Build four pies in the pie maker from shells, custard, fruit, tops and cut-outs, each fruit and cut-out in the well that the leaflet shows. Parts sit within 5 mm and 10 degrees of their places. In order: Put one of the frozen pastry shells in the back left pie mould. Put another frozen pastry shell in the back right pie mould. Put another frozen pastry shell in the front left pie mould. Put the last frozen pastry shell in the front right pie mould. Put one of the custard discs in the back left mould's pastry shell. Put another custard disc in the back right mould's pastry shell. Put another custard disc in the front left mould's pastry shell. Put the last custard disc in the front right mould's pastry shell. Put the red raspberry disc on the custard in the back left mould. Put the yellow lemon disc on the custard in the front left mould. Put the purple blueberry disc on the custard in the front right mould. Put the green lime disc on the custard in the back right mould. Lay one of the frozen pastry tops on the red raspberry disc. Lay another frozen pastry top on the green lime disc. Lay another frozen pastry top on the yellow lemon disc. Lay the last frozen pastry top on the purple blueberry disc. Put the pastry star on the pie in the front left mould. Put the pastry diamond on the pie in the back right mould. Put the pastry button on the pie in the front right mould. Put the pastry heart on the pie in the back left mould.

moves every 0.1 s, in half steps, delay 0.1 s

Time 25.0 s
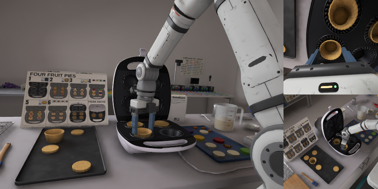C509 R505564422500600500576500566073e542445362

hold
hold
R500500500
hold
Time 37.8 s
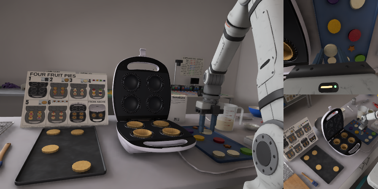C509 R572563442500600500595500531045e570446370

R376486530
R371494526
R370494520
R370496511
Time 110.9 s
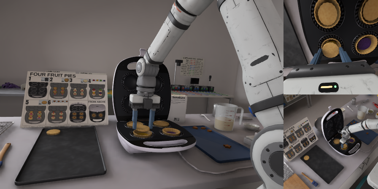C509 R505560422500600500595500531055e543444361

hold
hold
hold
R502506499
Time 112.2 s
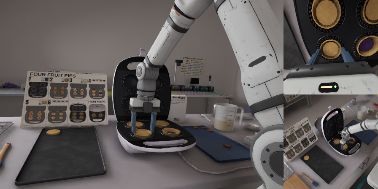C509 R505563422500600500595500531066e543445362

R474474507500498500500
R442476515503494501500
R412488522505490502500
R389500530508482502500
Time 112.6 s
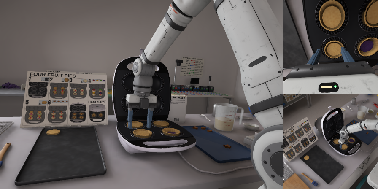C509 R499559424500600501595500532066e541446362

R379506533509476504500
R377508532513470507500
R377510532514466509500
R375510533515466510500
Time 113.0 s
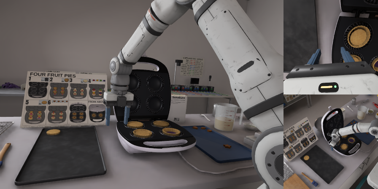C509 R475560430497600507588500547066e529453367

R375510533516466512500
R375510533516464512500
R376510535514464513500
R376510535512466514500
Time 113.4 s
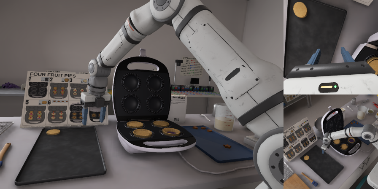C509 R449562436487598515574500568066e516463371

R376510535512466514500
R376512535510466515500
R379518533510468515500
R393526530508474514500
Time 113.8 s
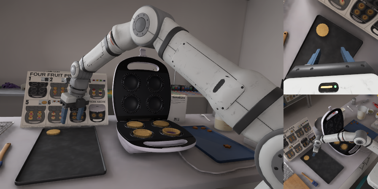C509 R423564443474595517555500584066e504479376

R413532524506480511500
R445534516504488507500
R472534511
R491518505
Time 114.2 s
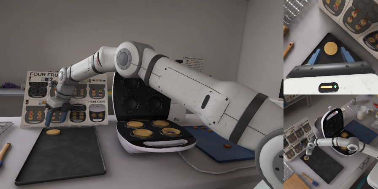C509 R405570448466593516542500591066e495498381

R498506501
hold
hold
R500512500
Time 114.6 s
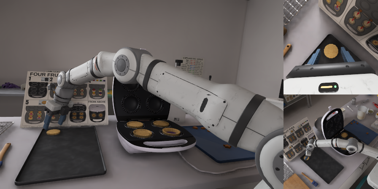C509 R403573448465592516542500591066e495501382

R500522500
R500528500
R498522501
R500516500
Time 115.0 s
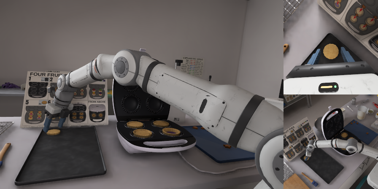C509 R403577448465592516542500591066e494503382

R500512500
hold
hold
R500498500501500502486
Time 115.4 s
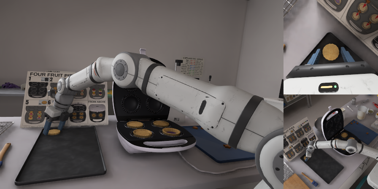C509 R403580448465592516542500591066e494504382

hold
hold
hold
hold
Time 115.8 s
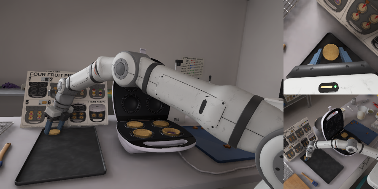C509 R403579449464592517542500591056e494503382

hold
R502478499500500500496
R506454499
R526426497
R551418493
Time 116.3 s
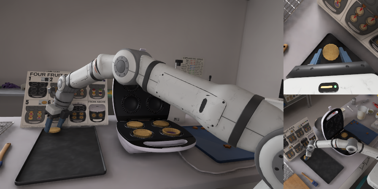C509 R403575448464592517542500591055e495501382

R583424490
R609444487499500498500
R626466485
R632484484
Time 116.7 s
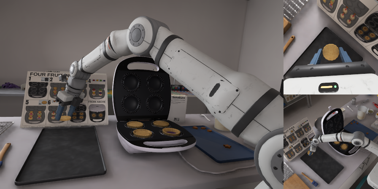C509 R419561447464592517541500591055e506479378

R636494482499502498500
R636496482
R634496483
R634496483
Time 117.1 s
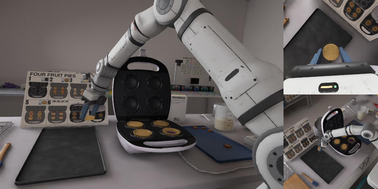C509 R447558443464592517542500591055e522461373

R635496485499502498500
R636496484
R636496484
R634496483
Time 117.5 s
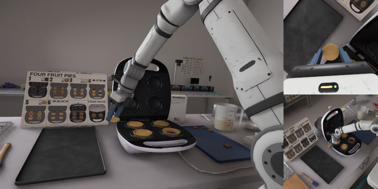C509 R475558440464592517543500590055e537450368

R635496485499502498500
R635498485
R635498485
R632498484
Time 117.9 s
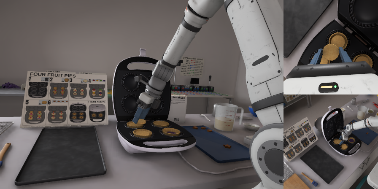C509 R503557437464592517543500590055e551443362

R621500485
R604504487
R573512493
R546516496
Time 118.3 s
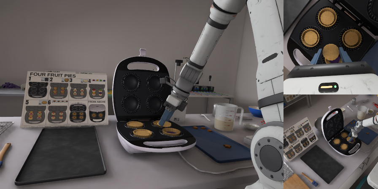C509 R528557434464592517543500590055e561440357

R521512500
hold
hold
hold
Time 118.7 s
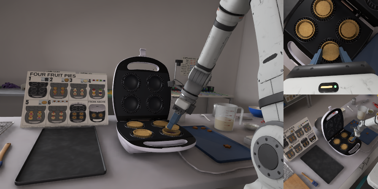C509 R534559433465592517543500590055e563440358

R499506498502500499500
R498514496
R497516495
R498512496500500500511
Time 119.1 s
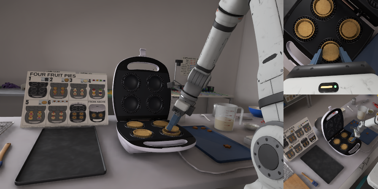C509 R534561433465592517543500590055e563440359

hold
hold
R501500502
hold
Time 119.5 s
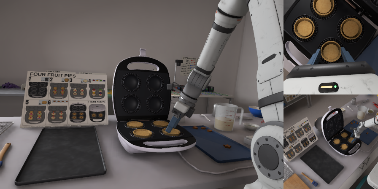C509 R533562432465592517543500590066e563441360

hold
hold
hold
R512486501
R527476504497500499500
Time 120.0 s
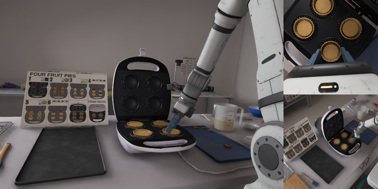C509 R534562433465592517543500590066e563441360

R563480507495500496500
R594494511494498489500
R617506515494496485500
R627512516491496480500
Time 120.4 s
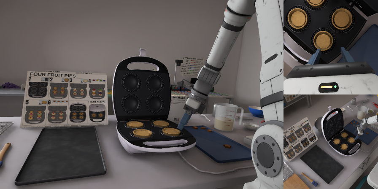C509 R548559435469594514543500591066e567440359

R631516516488496477500
R631518516488494477475
R631524516490494476500
R628526515491494475500
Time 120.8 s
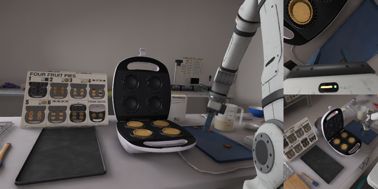C509 R576562438484598506539501592066e574443365

R616532513492496477500
R594538511492496481500
R560540506495498487500
R531536504497498490500
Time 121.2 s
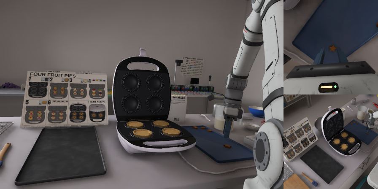C509 R598569441497600500536501593041e581448373

R510522502
R503508501
hold
R499500498
R499502498
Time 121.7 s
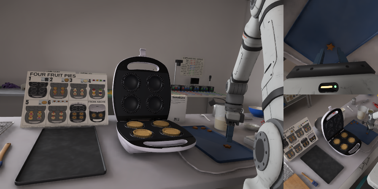C509 R600573442501600500536500593041e583451376

R500514500
R501526502501500502500
R501532502
R500528500
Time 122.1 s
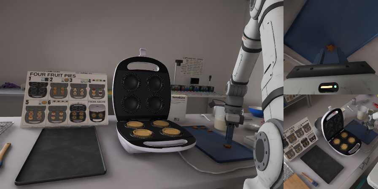C509 R600576442500600500536500593041e583452378

R499520498
R499512498
R500506500
hold
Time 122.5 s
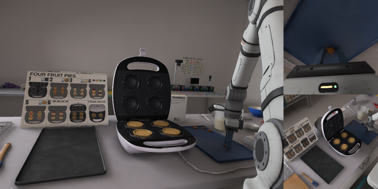C509 R600580442500600500536500593041e584454380

hold
R502500499500498500497
hold
R500500500500500500500
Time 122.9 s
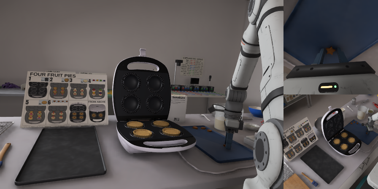C509 R600581442500600500535500594041e584454381

R500500500500502500497
hold
R500500500500500500497
hold
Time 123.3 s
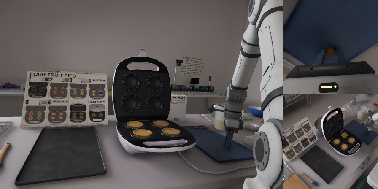C509 R600581442500600500536500593032e584454381

R500500500500500500497
hold
hold
R500500500500500500497
hold
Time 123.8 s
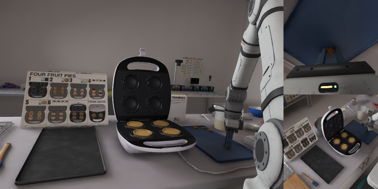C509 R600581442500600500536500593029e584454381

hold
R497480499
R495456498500500500497
R478430496500502500500
R457420491500506500500
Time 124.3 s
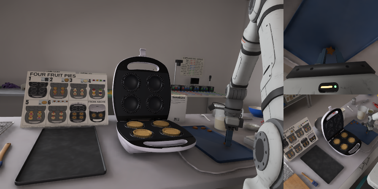C509 R600577442500600500536500593028e584452378

R424428486500512500500
R401444480498518501500
R384464478498522501500
R377480477498524501500
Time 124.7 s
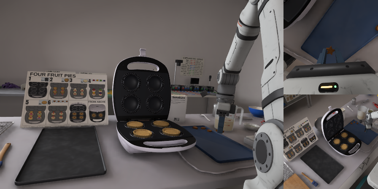C509 R586562439500600500543500590027e575445368

R373492475498524501500
R373496475501524502500
R372496473501524502500
R371494476499524503500
